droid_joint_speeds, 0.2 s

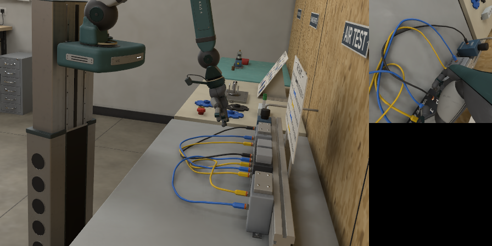R joints -19 43 123 -8 -84, 498 118 155, 43 -49 -76, 3 85 -52, 29, tips 16 16 107, 16 77 108, 6 43 74. Torso joints 857. Base. Camera 978 -1271 582, -39 88 -28, 90 43 9

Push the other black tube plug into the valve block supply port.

[0.03, -0.32, 0.43, -0.25, 0.37, 0.69, 0.000, 0.000, 0.000, 0.000, 0.000, 0.000, 0.000, 0.000, 0.000, 0.000, 0.000, 0.000, 0.00]
